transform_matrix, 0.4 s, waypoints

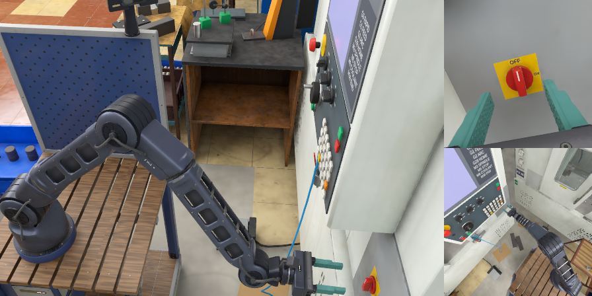R 339 860 1067, 3 100 -3, 100 -3 -2, 60. Camera 931 606 2042, -74 -7 -67, -9 100 0
matrix: 0.018 1.000 0.026 0.339 0.029 -0.026 0.999 0.860 0.999 -0.017 -0.029 1.067; gripper: 0.060

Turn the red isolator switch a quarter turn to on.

matrix: -0.001 1.000 0.012 0.339 0.000 -0.012 1.000 0.873 1.000 0.001 0.000 1.060
